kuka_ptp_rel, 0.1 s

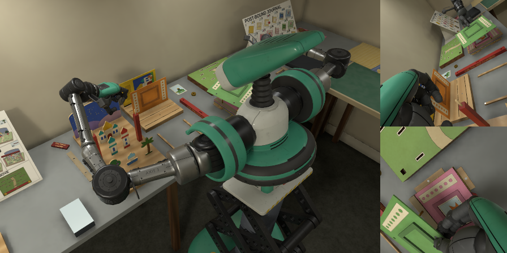R joints 51 90 -43 101 126 -81 81, 423 -324 133, -16 94 -29, 21 -25 -95, 0, tips 16 43 124, 22 54 125, 7 52 125, -10 43 55, -22 42 50. L joints 83 77 -51 95 131 -82 -54, 477 290 261, 7 -26 -96, -23 94 -26, 17, tips 17 -24 107, 17 -69 108, 6 -43 74, -10 -41 66, -21 -39 60. Torso joints 194. Base. Camera -374 664 992, 56 -47 -68, -65 -76 0

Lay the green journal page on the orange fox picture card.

R: PTP_REL {A1 -1.92, A2 0.51, A3 -2.13, A4 -2.64, A5 3.67, A6 0.46, A7 -1.69}
R: SET_index({index_x -0.8, index_y -1.3, index_z -0.9})
L: GRIP(17.3)
